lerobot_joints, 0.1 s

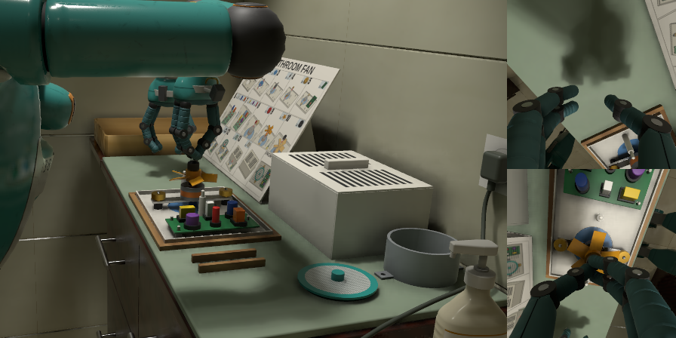R joints 106 33 -69 102 92 -94 -103, 408 34 123, 0 0 -100, -97 -25 0, 0, tips 0 -5 144, 12 4 146, -12 4 146. L joints 82 80 -60 124 -88 87 30, 405 248 85, 0 0 -100, 83 -56 0, 33, tips 0 26 146, 12 -25 147, -12 -25 147. Torso joints 436. Base. Camera 128 -963 362, 36 90 -25, 93 -35 6
{"right_j1.pos": 106.1, "right_j2.pos": 32.8, "right_j3.pos": -68.9, "right_j4.pos": 101.9, "right_j5.pos": 92.1, "right_j6.pos": -94.1, "right_j7.pos": -102.7, "right_grip.pos": 0, "right_thumb_x.pos": 0.0, "right_thumb_y.pos": -5.2, "right_thumb_z.pos": 144.1, "right_index_x.pos": 11.5, "right_index_y.pos": 4.3, "right_index_z.pos": 145.7, "right_middle_x.pos": -11.5, "right_middle_y.pos": 3.9, "right_middle_z.pos": 146.0, "left_j1.pos": 81.9, "left_j2.pos": 79.9, "left_j3.pos": -59.6, "left_j4.pos": 124.3, "left_j5.pos": -88.5, "left_j6.pos": 87.4, "left_j7.pos": 29.6, "left_grip.pos": 26, "left_thumb_x.pos": 0.0, "left_thumb_y.pos": 25.6, "left_thumb_z.pos": 145.7, "left_index_x.pos": 11.5, "left_index_y.pos": -24.6, "left_index_z.pos": 146.9, "left_middle_x.pos": -11.5, "left_middle_y.pos": -24.6, "left_middle_z.pos": 146.6, "t1.pos": 436.3, "forward.pos": 0.0, "left.pos": 0.0, "turn_left.pos": 0.0}

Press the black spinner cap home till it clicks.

{"right_j1.pos": 106.1, "right_j2.pos": 32.8, "right_j3.pos": -68.9, "right_j4.pos": 101.9, "right_j5.pos": 92.1, "right_j6.pos": -94.1, "right_j7.pos": -102.7, "right_grip.pos": 0, "right_thumb_x.pos": 0.0, "right_thumb_y.pos": 7.9, "right_thumb_z.pos": 137.8, "right_index_x.pos": 11.5, "right_index_y.pos": -6.4, "right_index_z.pos": 141.4, "right_middle_x.pos": -11.5, "right_middle_y.pos": -6.8, "right_middle_z.pos": 140.8, "left_j1.pos": 81.9, "left_j2.pos": 79.9, "left_j3.pos": -59.6, "left_j4.pos": 124.3, "left_j5.pos": -88.5, "left_j6.pos": 87.4, "left_j7.pos": 29.6, "left_grip.pos": 27, "left_thumb_x.pos": 0.0, "left_thumb_y.pos": 25.7, "left_thumb_z.pos": 145.7, "left_index_x.pos": 11.5, "left_index_y.pos": -24.7, "left_index_z.pos": 146.8, "left_middle_x.pos": -11.5, "left_middle_y.pos": -24.9, "left_middle_z.pos": 146.5, "t1.pos": 436.3, "forward.pos": 0.0, "left.pos": 0.0, "turn_left.pos": 0.0}
